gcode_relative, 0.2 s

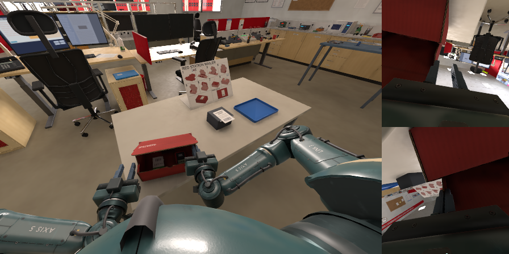R 423 -129 116, 96 -7 -26, 9 99 7, 2. L 399 133 128, 97 -11 -21, 12 99 2, 30. Base. Head -16 43. Camera 109 -23 549, 70 -20 -68, -27 -96 0

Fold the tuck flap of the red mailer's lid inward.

T1 G91 G1 X0.0 Y0.0 Z0.0 A0.0 B0.0 C0.0 S0.0
T2 G91 G1 X0.7 Y5.9 Z3.8 A2.2 B-2.8 C-4.2 S29.9
